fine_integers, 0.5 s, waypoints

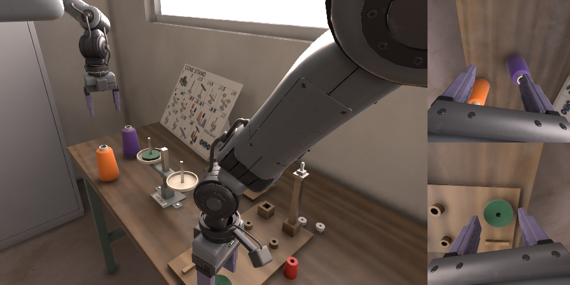R 213 -320 56, 0 0 -100, -95 -30 0, 64. L 243 360 184, -1 0 -100, 99 -13 0, 76. Base. Camera -9 -593 528, 54 70 -46, 80 -61 1
21343,-32039,5606,25340,-18559,-20,6434,24324,36003,18435,-23636,-20664,79,7573,0,0,0

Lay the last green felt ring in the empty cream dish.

21376,-31908,3847,25338,-18560,-33,6434,24305,35985,18435,-23637,-20662,78,7573,2,-3,-1
